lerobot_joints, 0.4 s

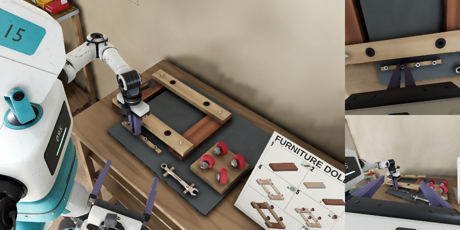R joints 11 57 -8 133 -55 47 -33, 353 -68 255, 15 99 -7, 94 -16 -29, 128. L joints 46 72 -49 137 -100 98 108, 309 285 34, 0 0 -100, 75 -66 0, 12. Torso joints 297. Base. Camera 485 -612 1076, -2 69 -73, 100 4 1
{"right_j1.pos": 10.6, "right_j2.pos": 56.6, "right_j3.pos": -8.0, "right_j4.pos": 132.9, "right_j5.pos": -55.2, "right_j6.pos": 46.8, "right_j7.pos": -33.0, "right_grip.pos": 100, "left_j1.pos": 46.4, "left_j2.pos": 71.9, "left_j3.pos": -49.2, "left_j4.pos": 136.6, "left_j5.pos": -99.8, "left_j6.pos": 97.9, "left_j7.pos": 108.0, "left_grip.pos": 9, "t1.pos": 296.7, "forward.pos": 0.0, "left.pos": 0.0, "turn_left.pos": 0.0}

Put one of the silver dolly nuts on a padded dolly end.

{"right_j1.pos": 10.6, "right_j2.pos": 56.6, "right_j3.pos": -7.9, "right_j4.pos": 132.9, "right_j5.pos": -55.2, "right_j6.pos": 46.8, "right_j7.pos": -33.0, "right_grip.pos": 100, "left_j1.pos": 50.7, "left_j2.pos": 71.4, "left_j3.pos": -46.1, "left_j4.pos": 137.0, "left_j5.pos": -93.8, "left_j6.pos": 102.6, "left_j7.pos": 109.2, "left_grip.pos": 7, "t1.pos": 296.7, "forward.pos": 0.0, "left.pos": 0.0, "turn_left.pos": 0.0}
